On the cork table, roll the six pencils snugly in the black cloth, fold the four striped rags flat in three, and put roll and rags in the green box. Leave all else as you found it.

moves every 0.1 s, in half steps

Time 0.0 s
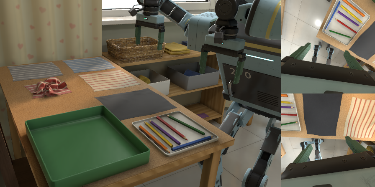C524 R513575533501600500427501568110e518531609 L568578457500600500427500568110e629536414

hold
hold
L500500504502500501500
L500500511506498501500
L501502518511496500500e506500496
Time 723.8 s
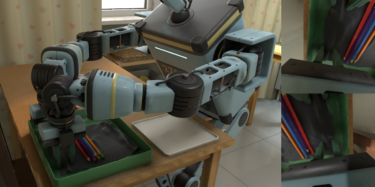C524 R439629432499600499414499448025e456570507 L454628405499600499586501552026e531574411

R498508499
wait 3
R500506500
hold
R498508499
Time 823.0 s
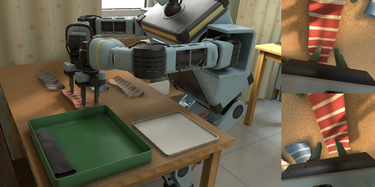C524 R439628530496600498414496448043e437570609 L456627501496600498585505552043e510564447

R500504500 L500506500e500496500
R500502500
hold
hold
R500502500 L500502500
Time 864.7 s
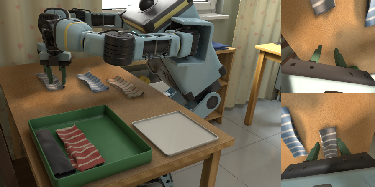C524 R409611545501600500422501437056e421564620 L422611511499600500600501498041e486561468

R483502538499466502496 L497502527501524498500
R484502537499466502500e493496532 L495500526501524498500
R482502536500466500500e495494533 L495502526500524500500
R481502538500466500500 L497502527500524500500
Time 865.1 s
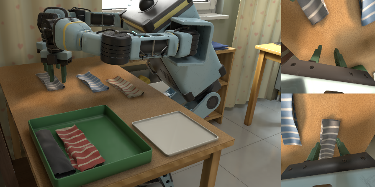C524 R405611554501600500441501420052e419564628 L421611516500600500598500481041e483561471

R483502538500466500497 L499502528500524500500
R485502539500464500500 L497500527500524500500
R484502537500464500500 L497502527500526500500e488492517
R484502537500466500500 L497502527500526500500e488494517
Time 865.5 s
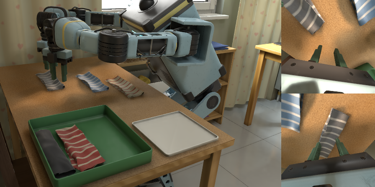C524 R402612562501600500464501407049e419564636 L421611522500600500593500462041e481561474

R483504538500466500497 L495502526500524500500
R483504538500466500500 L495502526500524500500
R483502538499466502500 L497502527500524500500
R483502538499466502500 L497502527500524500500
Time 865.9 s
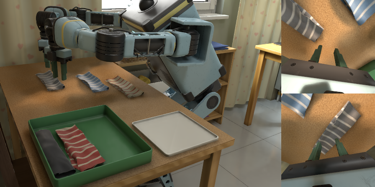C524 R398613570500600500489500401046e419565644 L420612528500600500584500446041e478561478

R485502535500468500500 L498502525500522500500
R491502520500480500500 L498500514500514500500
R497500507
L500500500
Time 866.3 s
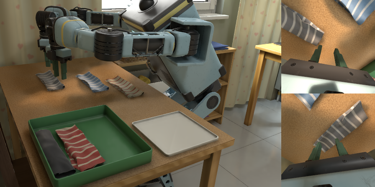C524 R396613574500600500502500400046e419566648 L419612531500600499579500439041e477561481

hold
R497500501500498500497 L499500502500502500500
R491500516500486500500 L498500510500510500500
R486502531500472500496e503494528 L497502521501518498497
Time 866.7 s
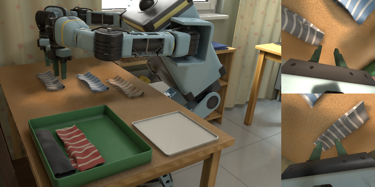C524 R396613575500600500506500400043e419566649 L419612532500600500577500436041e477561481

R483504538500466500500 L497502527501524498500
R483502538500466500500 L496502529500526500500
R484502537500466500500 L497502527502524501500
R484502537499466502500 L497502527502524501500e493494516
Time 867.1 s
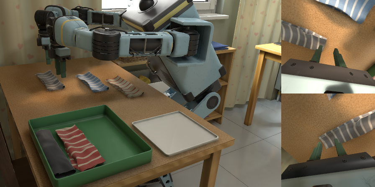C524 R392613584500600500534500406041e420565655 L418612538500600500563500422038e474562485

R486502533499470502500 L497502523500520500500
R488502527500474500497 L498500519500516500500
R491502520502480501500 L498502514500514500500
R494500515502488501500 L498500510500510500500
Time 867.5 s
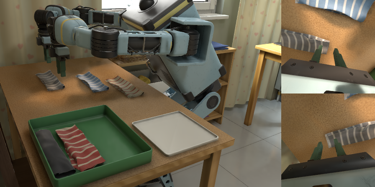C524 R389614589500600500549500413038e421566660 L418613542500600500553500416038e473561488

R497500507500494500500
R499500502
hold
hold
R501520498498500499500 L499520502502500501500
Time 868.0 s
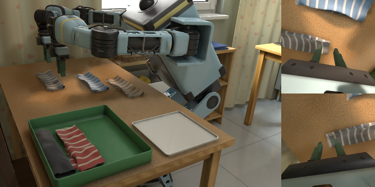C524 R389614590500600500552500414038e421566661 L418613543500600500552500415038e473561489

R503538497 L498540504504500502500
R503544497496500498500 L498546504
R502538496496500498500 L499538502503500503500
R501534498 L500534504
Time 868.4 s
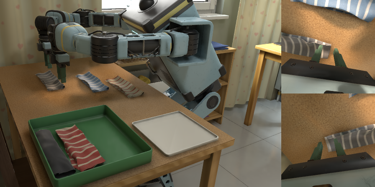C524 R390622590501600498552497415038e422570661 L418621543499600502552503415038e473567488

R502530496498500499500 L499530502
R503526497496500498500 L499524502502500501500
R501520498 L499518502
R500512500 L500512500502500501500
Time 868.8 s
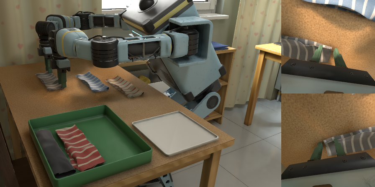C524 R390628589502600496552496415038e422573662 L417626544498600503552504415038e473570488

R500508500 L500510500
hold
hold
hold
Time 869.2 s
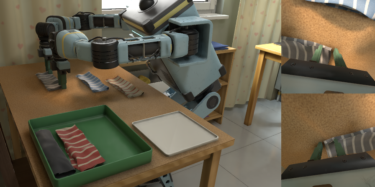C524 R390629589502600496552495415038e422573662 L417628544498600504552505415038e473571488

R500502500 L500502500
R500506500 L500506500
R500508500 L500510500
R500506500 L499508502
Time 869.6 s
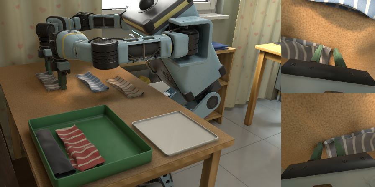C524 R390630589502600496552495415038e422574662 L417629544498600504552505415038e473571488

R500506500 L499508502
R500506500
hold
R500506500501500498500 L500506500
hold
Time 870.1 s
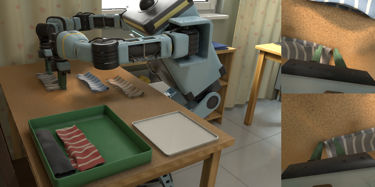C524 R390630589502600496552495415038e422574661 L417629544497600504552505415037e473571488

hold
hold
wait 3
R501506498500500500496 L499506502500500500497
R502506496498500499500 L498506504502500501500
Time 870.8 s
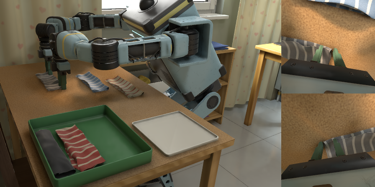C524 R390630589502600495552495415034e422574661 L417629544497600504552506415034e473571488

R503506497499500497495 L498506504502500501495
R503506497 L498506504
R504506495498500499495 L498506504501500498496
R504506495498500499500 L498508505503500499500
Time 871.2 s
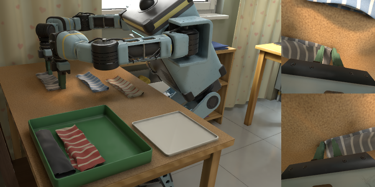C524 R391630588503600494552493415025e422574661 L417629545496600506552507415026e473572488

R503506497499500497496 L498506505502500501495
R504506495 L498506505
R504506495501500498495 L496506505502500501495
R504506495 L498506505
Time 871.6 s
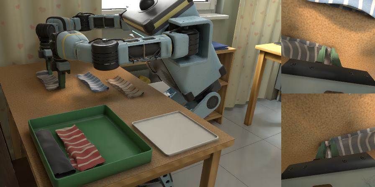C524 R391630587504600493552492415016e422575661 L416629546495600507552509415018e473572488

R504508495500500500495 L497508507501500498495
R506506492 L493506510
R506506492501500498496 L493506510500502500496
hold
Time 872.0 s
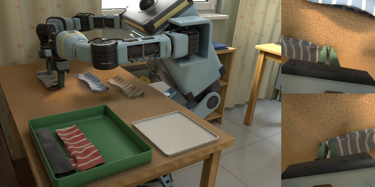C524 R392630586504600493551492414012e422575660 L415629547495600507551509415011e473572490

L499506502500500500497
hold
R503508499500500500497 L500508500501500498497
R503508499500500500505
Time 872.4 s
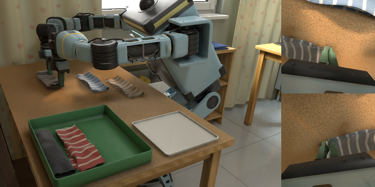C524 R392630586503600493551493414012e422575660 L415629548495600508551509415005e472572490

L501508498
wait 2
R501504498 L501504498
R501500498 L501500498
hold
